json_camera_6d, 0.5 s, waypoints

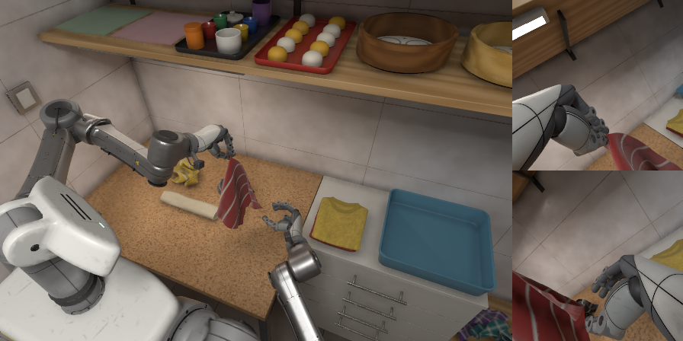R 51 140 1041, -73 -22 65, 64 -56 53, 40, tips 14 23 134, 26 79 135, 7 79 135, -11 44 71. L -82 -55 962, 38 43 82, -50 84 -21, 0, tips 17 -40 135, 26 -51 135, 8 -51 135, -11 -47 60. Base. Camera 1806, -5 -72 -69
{"right": {"position": [0.051, 0.140, 1.041], "rotation": [-0.248, -0.798, -0.550, 0.637, -0.561, 0.528], "gripper": 0.040, "thumb": [0.014, 0.023, 0.134], "index": [0.026, 0.079, 0.135], "middle": [0.007, 0.079, 0.135], "ring": [-0.011, 0.044, 0.071]}, "left": {"position": [-0.082, -0.055, 0.962], "rotation": [0.780, 0.328, -0.533, -0.498, 0.841, -0.210], "gripper": 0.000, "thumb": [0.017, -0.040, 0.135], "index": [0.026, -0.051, 0.135], "middle": [0.008, -0.051, 0.135], "ring": [-0.011, -0.047, 0.060]}, "base": [0.000, 0.000, 0.000]}

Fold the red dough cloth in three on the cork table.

{"right": {"position": [0.051, 0.139, 1.041], "rotation": [-0.257, -0.799, -0.544, 0.637, -0.564, 0.526], "gripper": 0.040, "thumb": [0.014, 0.023, 0.134], "index": [0.026, 0.079, 0.135], "middle": [0.007, 0.079, 0.135], "ring": [-0.011, 0.044, 0.071]}, "left": {"position": [-0.082, -0.055, 0.963], "rotation": [0.780, 0.325, -0.535, -0.497, 0.841, -0.214], "gripper": 0.000, "thumb": [0.019, -0.060, 0.127], "index": [0.023, -0.043, 0.131], "middle": [0.006, -0.042, 0.130], "ring": [-0.011, -0.046, 0.061]}, "base": [0.000, 0.000, 0.000]}
